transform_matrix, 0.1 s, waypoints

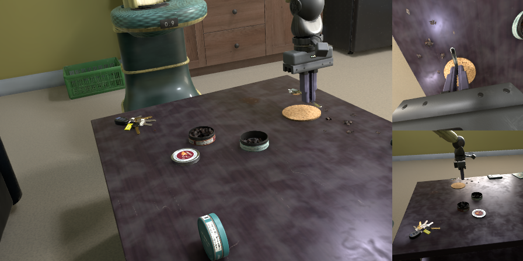R 657 291 60, 7 0 -100, 8 -100 0, 6. Camera 1437 -160 419, -88 17 -44, 24 96 -11
matrix: 0.994 0.077 0.074 0.657 0.076 -0.997 0.005 0.291 0.074 0.001 -0.997 0.060; gripper: 0.006

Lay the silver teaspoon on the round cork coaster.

matrix: 0.994 0.074 0.080 0.655 0.074 -0.997 0.005 0.292 0.080 0.001 -0.997 0.058; gripper: 0.000
